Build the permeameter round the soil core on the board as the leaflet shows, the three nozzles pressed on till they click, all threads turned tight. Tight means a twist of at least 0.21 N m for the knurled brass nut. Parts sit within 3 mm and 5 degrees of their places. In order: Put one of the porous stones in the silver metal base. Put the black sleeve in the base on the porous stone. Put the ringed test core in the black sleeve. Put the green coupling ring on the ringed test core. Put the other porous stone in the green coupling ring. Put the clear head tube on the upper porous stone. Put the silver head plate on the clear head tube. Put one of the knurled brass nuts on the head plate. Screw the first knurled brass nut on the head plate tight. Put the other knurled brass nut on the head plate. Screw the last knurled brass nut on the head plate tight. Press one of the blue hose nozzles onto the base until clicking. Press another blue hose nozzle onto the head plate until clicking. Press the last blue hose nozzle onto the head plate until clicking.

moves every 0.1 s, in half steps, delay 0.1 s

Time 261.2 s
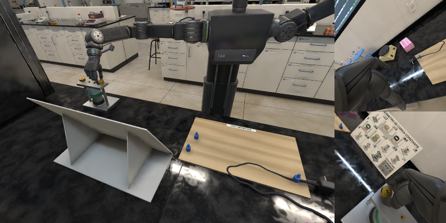C537 R413592438503600499487500401015t513520604i513556606m506538559r492534552l482534547e461552517 L644548374500600500510500599081t513510603i518411604m503410605r489410602l476412586e698511452

Rt501496500i499504500
Rt497497500i504503500
Rt489501500i510499500
Rt484505500i515495500
Rt485508500i512493500
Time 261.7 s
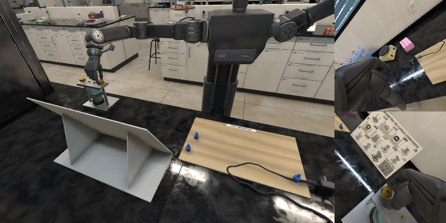C537 R413591438503600499487500401020t506517605i519559606m506538559r492534552l482534547e461552517 L644548374500600500510500599081t513510603i518411604m503410605r489410602l476412586e698511452

Rt494509499i506492499
Rt503510499i498490498
Rt509511499i494488497
Rt509506500i493490497
Rt508505500
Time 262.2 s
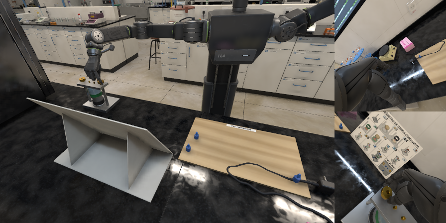C537 R413591438503600499487500401005t499527604i528551605m506538559r492534552l482534547e461552517 L644548374500600500510500599081t513510603i518411604m503410605r489410602l476412586e698511452

Rt509505500i493491497
Rt510505499i493491497
Rt510505499i492492497
Rt511506498i492491497
Rt511508497i492490496
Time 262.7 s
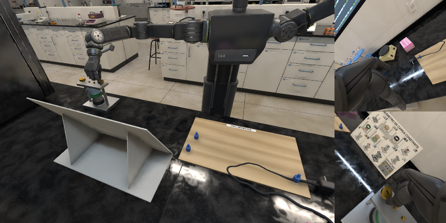C537 R413591438503600499487500401011t504523605i521555606m506538559r492534552l482534547e461552517 L644548374500600500510500599081t513510603i518411604m503410605r489410602l476412586e698511452

Rt511509497
Ri497489497
Rt505500500i498499500
Rt503498500i499502500
Rt502496500i499504500
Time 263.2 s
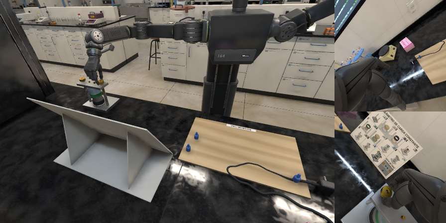C537 R413591438503600499487500401016t513519605i513557606m506538559r492534552l482534547e461552517 L643548374500600500510500599081t513510603i518411604m503410605r489410602l476412586e698511452

Rt498497500i501503500
Rt491499500i507501500
Rt485503500i513496500
Rt485507500i515493500
Rt491509499i509492499
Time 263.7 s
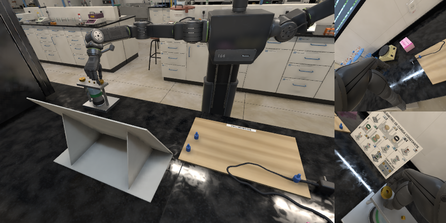C537 R413591438503600499487500401018t502517605i522558606m506538559r492534552l482534547e461552517 L644548374500600500510500599081t513510603i518411604m503410605r489410602l476412586e698511452

Rt500510499i501491498
Rt506511499i494489497
Rt508510499i492488497
Rt508505500i493490498
Rt509505500i494491497
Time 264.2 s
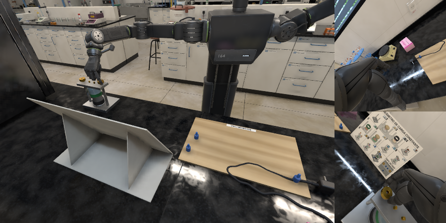C537 R413591438503600499487500401005t499527604i526552606m506538559r492534552l482534547e461552517 L644548374500600500510500599081t513510603i518411604m503410605r489410602l476412586e698511452

Rt510504500i494491497
Rt510505499i493491496
Rt511505498i492491496
Rt511506498i492491496
Rt512508498i494490497
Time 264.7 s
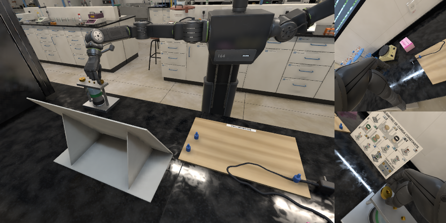C537 R413591438503600499487500401012t504523604i520556606m506538559r492534552l482534547e461552517 L644548374500600500510500599081t513510603i518411604m503410605r489410602l476412586e698511452

Ri496489497
Rt509510497
Rt504498500i498500500
Rt503495500i499503500
Rt501495500i499503500
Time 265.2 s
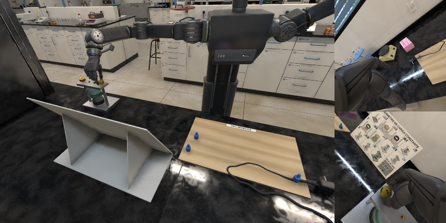C537 R413591438503600499487500401016t512519605i512558606m506538559r492534552l482534547e461552517 L643548374500600500510500599081t513510603i518411604m503410605r489410602l476412586e698511452

Rt495498500i505502500
Rt488502500i512498500
Rt484506500i515494500
Rt488508500i511492500
Rt496509500i504492499
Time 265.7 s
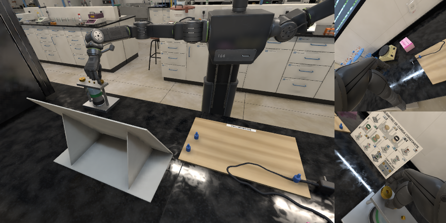C537 R413591438503600499487500401016t500519605i526556606m506538559r492534552l482534547e461552517 L644548374500600500510500599081t513510603i518411604m503410605r489410602l476412586e698511452

Rt504511499i497490498
Rt508511499i493488497
Rt509506500i493490498
hold
Rt509504500i493491497
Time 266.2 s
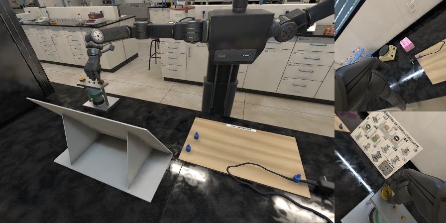C537 R413591438503600499487500401005t500527605i527552606m506538559r492534552l482534547e461552517 L644548374500600500510500599081t513510603i518411604m503410605r489410602l476412586e698511452

Rt510505499i493491496
Rt511505498i492491496
Rt511506498i492491496
Rt512507497i493490496
R503498504t511509497i495490496
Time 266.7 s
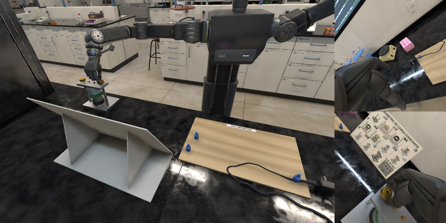C537 R413591438503600499487500401012t506522605i518556606m506538559r492534552l482534547e461552517 L644548374500600500510500599081t513510603i518411604m503410605r489410602l476412586e698511452

Ri497489497
Rt504499500i497500500
Rt503497500i499503500
Rt502495500i500504500
Rt498497500i503503500
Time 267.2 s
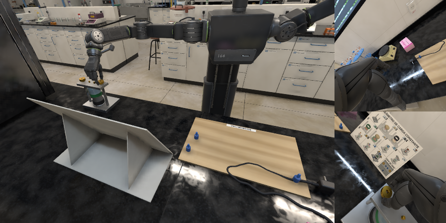C537 R413591438503600499487500401018t513518604i512558606m506538559r492534552l482534547e461552517 L644548374500600500510500599081t513510603i518411604m503410605r489410602l476412586e698511452

Rt490500500i509500500
Rt485504500i514495500
Rt485508500i513493500
Rt492508500i507492500
Rt501510500i499491499
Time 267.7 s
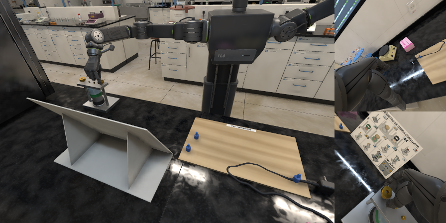C537 R413591438503600499487500401014t497521605i528555606m506538559r492534552l482534547e461552517 L644548374500600500510500599081t513510603i518411604m503410605r489410602l476412586e698511452

Rt507511499i494489497
Rt509510499i493488497
Rt509505500i494491497
Rt509505500i494491497
Rt509505499i493492497
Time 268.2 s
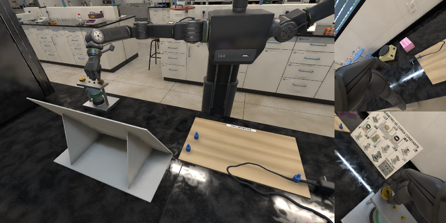C537 R413591438503600499487500401006t500526605i526552606m506538559r492534552l482534547e461552517 L644548374500600500510500599081t513510603i518411604m503410605r489410602l476412586e698511452

Rt510505498i492492496
Rt511506498i492491496
Rt512508498i493490497
Rt511509498i494490497
Rt509510497
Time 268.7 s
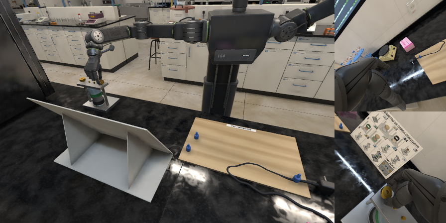C537 R413592438503600499487500401014t508521605i517556606m506538559r492534552l482534547e461552517 L644548374500600500510500599081t513510603i518411604m503410605r489410602l476412586e698511452

Rt507511497
Rt503498500i499501500
Rt502495500i499504500
Rt500496500i500504500
Rt493498499i506502499
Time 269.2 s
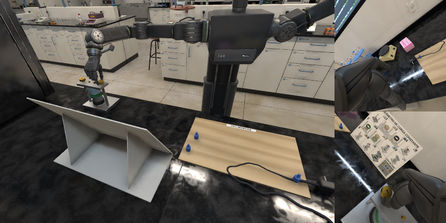C537 R413591438503600499487500401019t514517605i512559606m506538559r492534552l482534547e461552517 L644548374500600500510500599081t513510603i518411604m503410605r489410602l476412586e698511452

Rt486503500i512498500
Rt484507500i515493500
Rt489508500i510492500
Rt498509500i503491499
Rt506511499i496490498
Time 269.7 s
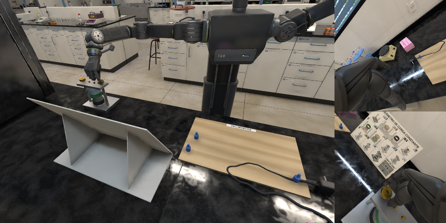C537 R413591438503600499487500401011t496522605i529554606m506538559r492534552l482534547e461552517 L644548374500600500510500599081t513510603i518411604m503410605r489410602l476412586e698511452

Rt509511499i493488497
Rt509506500i493491498
Ri493491497
Rt509505499i493492497
Rt510505498i493491496
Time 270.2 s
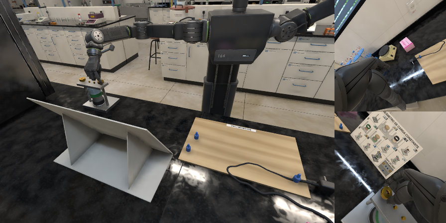C537 R413591438503600499487500401007t501526605i526553606m506538559r492534552l482534547e461552517 L644548374500600500510500599081t513510603i518411604m503410605r489410602l476412586e698511452

Rt511506498i492491496
Rt511507498i492491497
Rt511508498i493490497
Rt510510497i495489497
Ri498489497
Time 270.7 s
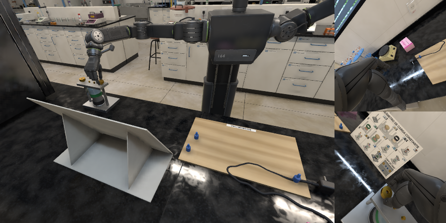C537 R413592438503600499487500401014t509520605i515556606m506538559r492534552l482534547e461552517 L644548374500600500510500599081t513510603i518411604m503410605r489410602l476412586e698511452

Rt503499500i498500500
Rt502496500i499503500
Rt501496500i499504500
Rt496498499i504503499
Rt489501500i511499500
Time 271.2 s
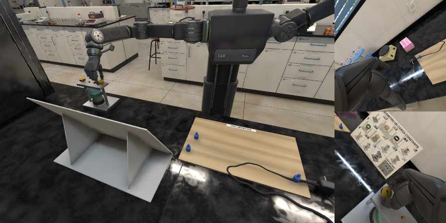C537 R413591438503600499487500401020t514516605i512559606m506538559r492534552l482534547e461552517 L644548374500600500510500599081t513510603i518411604m503410605r489410602l476412586e698511452

Rt484505500i515495500
Rt486508500i512493500
Rt494509499i505492499
Rt503510499i498490498
Rt508511499i493488497
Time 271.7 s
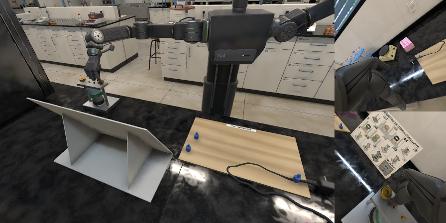C537 R413591438503600499487500401009t497525604i528553605m506538559r492534552l482534547e461552517 L644548374500600500510500599081t513510603i518411604m503410605r489410602l476412586e698511452

Rt509506500i493490498
hold
R501500504t509505500i494491497
Rt509505499i493491496
Rt510505498i492491496
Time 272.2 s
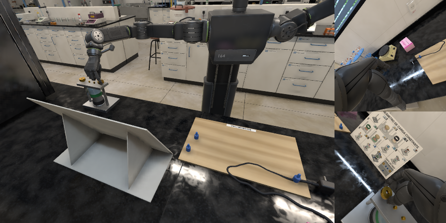C537 R413591438503600499487500401007t501526605i525553606m506538559r492534552l482534547e461552517 L644548374500600500510500599081t513510603i518411604m503410605r489410602l476412586e698511452

Rt511506498i492491496
Rt512507498i493490497
Rt511509498i495490497
Rt509511497i497489497
Rt504500500i497499500
